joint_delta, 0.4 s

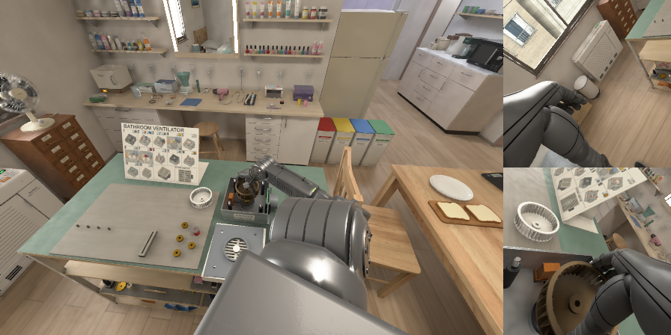R joints -24 43 28 95 43 -53 9, 373 -563 135, 0 -1 -100, 92 -40 0, 81, tips 12 -18 100, 19 93 102, 3 94 103, -11 91 101, -24 87 86. L joints -57 73 75 129 79 -75 23, 384 414 421, 0 0 -100, -100 0 0, 81, tips 13 10 103, 18 -89 104, 3 -90 105, -11 -90 102, -24 -88 86. Torso joints 880. Base. Head -62 42. Camera 90 -74 757, 34 -66 -67, -89 -46 0

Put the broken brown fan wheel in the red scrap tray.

R483517534543514457517500t497512503i498490503m500493501r501496501l500501500 B500500500 E501500
